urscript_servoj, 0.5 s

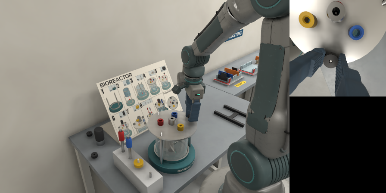R joints 21 0 133 1 46 103, 353 -120 184, 1 0 -100, 83 -56 1, 26. Torso joints 149. Base. Camera -100 491 698, 67 -56 -49, -66 -75 -4
servoj([0.3600, 0.0023, 2.3240, 0.0098, 0.8061, 1.8009])
rq_move(180)
set_torso([0.149])
set_base([0.000, 0.000, 0.0000])

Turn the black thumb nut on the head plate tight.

servoj([0.3701, 0.0008, 2.3259, 0.0008, 0.8143, 2.1967])
rq_move(254)
set_base([0.000, 0.000, -0.0001])
